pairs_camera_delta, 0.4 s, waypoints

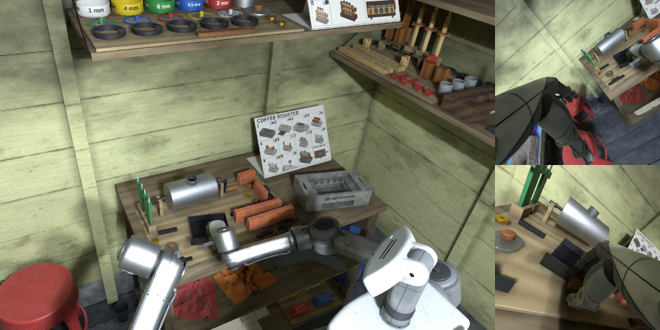R -138 301 1584, -13 64 76, -21 -77 61, 42, tips 14 22 134, 25 80 135, 7 80 135, -11 43 71. L -287 302 1068, -7 82 58, 48 53 -70, 104, tips 9 10 133, 25 -112 135, 7 -113 135, -11 -113 131. Base. Camera 1202, 7 -81 -58

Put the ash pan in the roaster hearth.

R: position x=+0 y=+0 z=+0 grip=-14 thumb thumb_x=+2 thumb_y=+8 thumb_z=+0 index index_x=+0 index_y=-8 index_z=+0 middle middle_x=+0 middle_y=-8 middle_z=+0 ring ring_x=+0 ring_y=+0 ring_z=+0 | L: position x=+0 y=+0 z=+0 | base forward=+0 left=+0 turn_left=+0.0
